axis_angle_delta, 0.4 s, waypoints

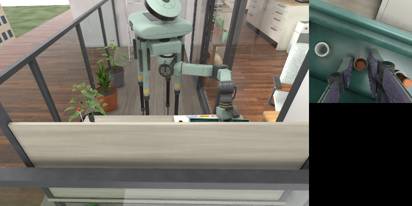R 838 123 65, 35 0 -94, 1 -100 0, 24. Base. Camera 1439 -415 807, -78 20 -59, 27 96 -3

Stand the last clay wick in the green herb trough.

position: -2.4 -3.0 8.1; rotation: 0.03 0.03 -1.00 3.0; gripper: 3.0
